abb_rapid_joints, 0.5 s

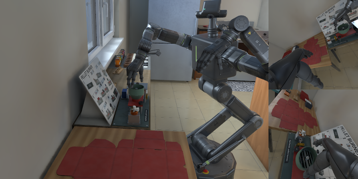R joints 114 5 -107 75 90 -48 36, 579 112 173, 0 0 -100, 77 63 0, 96, tips 15 -11 123, 24 105 125, 7 104 126, -10 39 65, -22 39 60. L joints -39 84 96 121 96 -101 26, 328 428 333, 0 0 -100, -100 0 0, 96, tips 15 12 123, 21 -106 124, 4 -106 125, -13 -107 122, -28 -104 102. Torso joints 202. Base. Camera 962 1341 630, -27 -89 -36, -96 28 2
T_ROB_R: MoveAbsJ [114.5,4.9,-106.9,74.6,89.6,-48.1,35.6], vmax, fine, tool0;
T_ROB_R: g_MoveTo 96.0;
T_ROB_R: Set_thumb [15.0,-11.1,123.4];
T_ROB_R: Set_index [24.0,104.8,124.7];
T_ROB_R: Set_middle [6.5,104.4,125.6];
T_ROB_R: Set_ring [-9.9,39.5,64.9];
T_ROB_R: Set_little [-21.6,39.2,59.8];
T_ROB_L: MoveAbsJ [-38.6,84.1,95.6,121.0,95.8,-100.8,25.6], vmax, fine, tool0;
T_ROB_L: g_MoveTo 96.0;
T_ROB_L: Set_thumb [15.0,12.0,123.1];
T_ROB_L: Set_index [21.1,-105.6,124.2];
T_ROB_L: Set_middle [4.0,-106.2,125.3];
T_ROB_L: Set_ring [-12.6,-106.9,121.5];
T_ROB_L: Set_little [-28.2,-104.4,102.2];
Set_torso [201.9];
Set_base [0.0,0.0,0.0];

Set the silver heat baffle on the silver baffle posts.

T_ROB_R: MoveAbsJ [113.0,5.0,-107.6,74.8,88.0,-46.8,35.9], vmax, fine, tool0;
T_ROB_R: Set_thumb [15.1,-11.0,123.8];
T_ROB_R: Set_index [23.9,104.7,124.7];
T_ROB_R: Set_middle [6.4,104.3,125.4];
T_ROB_R: Set_ring [-9.9,40.2,65.4];
T_ROB_R: Set_little [-20.9,39.0,59.1];
T_ROB_L: MoveAbsJ [-38.6,84.1,95.6,120.9,95.7,-100.8,25.5], vmax, fine, tool0;
Set_base [0.0,0.1,0.0];
